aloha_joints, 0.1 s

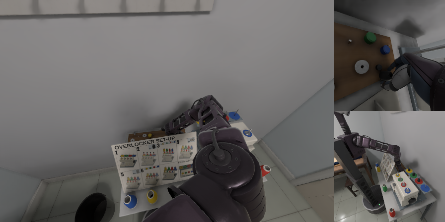R joints 57 58 -114 85 56 -67 134, 321 -400 29, -24 17 -96, -2 -99 -17, 20, tips 13 16 105, 13 61 106, 5 37 62, -8 34 55, -18 32 50. Torso joints 770. Base. Head -45 46. Camera 108 -60 752, 49 -49 -72, -71 -71 0
[0.992, 1.020, -1.981, 1.479, 0.974, -1.161, 2.345, 0.25, 0.013, 0.016, 0.105, 0.013, 0.061, 0.106, 0.005, 0.037, 0.062, -0.008, 0.034, 0.055, -0.018, 0.032, 0.050, 0.770, 0.000, 0.000, 0.000, -0.785, 0.804]

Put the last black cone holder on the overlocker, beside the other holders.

[0.984, 1.012, -1.980, 1.466, 0.973, -1.154, 2.346, 0.17, 0.013, 0.020, 0.105, 0.013, 0.055, 0.106, 0.005, 0.037, 0.062, -0.008, 0.034, 0.056, -0.017, 0.032, 0.049, 0.770, 0.000, 0.000, 0.000, -0.782, 0.804]
